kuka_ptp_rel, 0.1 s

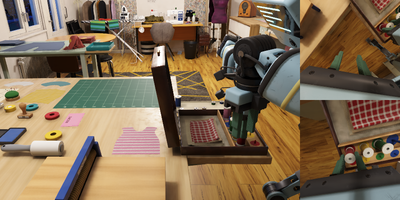R joints 147 -6 -93 88 113 -86 92, 399 121 71, 0 -1 -100, 1 -100 1, 30. L joints 150 56 -84 105 113 -112 -3, 455 300 182, 0 -1 -100, -84 -54 0, 42. Torso joints 294. Base. Camera 652 885 523, 7 -91 -40, -100 -6 -3

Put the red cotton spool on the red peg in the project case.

R: PTP_REL {A1 -0.21, A2 -0.01, A3 -0.15, A4 0.14, A5 -0.21, A6 0.19, A7 0.10}
R: GRIP(24.9)
